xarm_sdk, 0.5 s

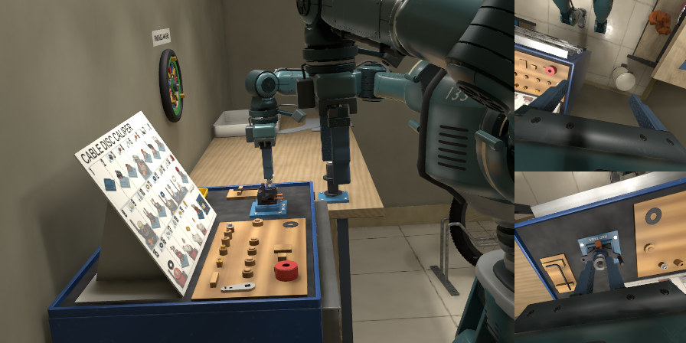R 411 -412 96, 0 0 -100, 7 100 0, 23. L 326 183 263, 0 0 -100, 0 100 0, 110. Base. Camera 419 953 466, 1 -97 -26, -100 1 -8
right.set_servo_cartesian([411.0, -411.6, 96.0, -180.0, 0.0, 175.8])
right.set_gripper_position(177)
left.set_servo_cartesian([325.8, 183.3, 263.3, 180.0, 0.1, -180.0])
left.set_gripper_position(850)
base.move(0.0, 0.0, 0.0)

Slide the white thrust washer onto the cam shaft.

right.set_servo_cartesian([411.2, -410.7, 91.5, -179.9, 0.1, 175.7])
right.set_gripper_position(3)
left.set_servo_cartesian([325.9, 183.6, 263.4, 180.0, 0.1, -180.0])
